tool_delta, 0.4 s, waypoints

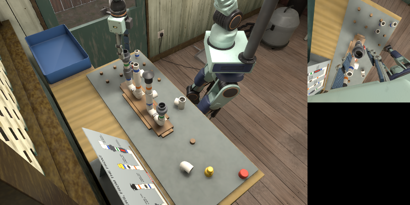R -145 643 805, 0 100 0, 31 0 95, 58. Base. Camera 926, -1 79 61, 100 1 0

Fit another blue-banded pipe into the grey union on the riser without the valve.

R502508472500500500488 B500500500
